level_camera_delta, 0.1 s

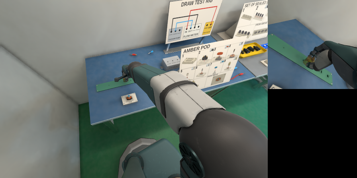R -54 549 394, -10 99 -1, -23 -1 97, 16, tips 15 31 124, 24 61 126, 7 62 125. Base. Head 64 60. Camera 625, 0 87 49, 100 0 0

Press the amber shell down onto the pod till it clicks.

R506489467500499500485t501511497i499495498m500496498 B500500500 E499500
